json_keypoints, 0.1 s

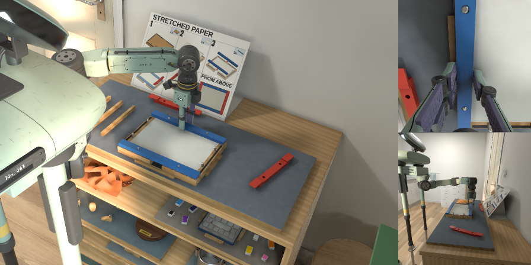R 725 -46 65, 1 0 -100, -100 -7 -1, 25. Base. Camera -294 -657 981, 69 37 -63, 53 -84 8
{"arm": {"points": [723.6, -45.3, 185.1, 746.9, -44.0, 65.3, 702.3, -47.1, 64.9]}, "base": [0.0, 0.0, 0.000]}

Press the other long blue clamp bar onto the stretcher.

{"arm": {"points": [723.8, -45.2, 186.3, 754.6, -43.2, 66.5, 694.3, -47.5, 66.2]}, "base": [-0.2, 0.2, 0.000]}
